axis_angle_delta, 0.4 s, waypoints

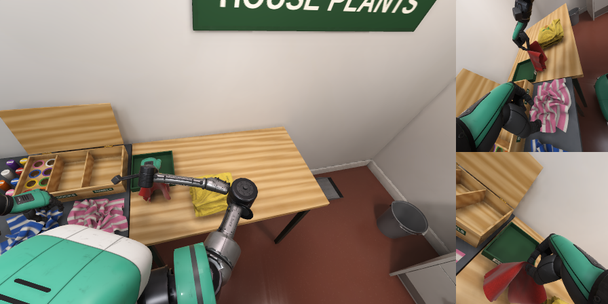R 527 -84 176, 13 0 -99, 99 0 13, 0, tips 15 38 123, 17 53 123, 7 45 63, -10 43 56, -22 42 50. L 409 247 204, 1 0 -100, -51 86 0, 20, tips 15 -22 124, 15 -72 126, 6 -43 74, -10 -40 66, -22 -39 59. Base. Camera -29 -203 971, 60 -24 -76, -26 -96 10

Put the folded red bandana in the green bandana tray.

right position: 10.9 -0.1 -7.0; rotation: 0.02 1.00 0.01 10.5; thumb: 0.1 0.8 -0.3; index: 0.1 -0.7 -0.3; middle: 0.0 -0.1 0.1; ring: 0.0 0.0 0.0; little: 0.1 -0.1 0.1
left position: 0.0 0.0 0.0; gripper: 2.0; thumb: 0.0 0.0 0.0; index: 0.0 0.0 0.0; middle: 0.0 0.0 0.0; ring: 0.0 0.0 0.0; little: 0.1 0.0 0.0
base: 0.0 0.0 0.0
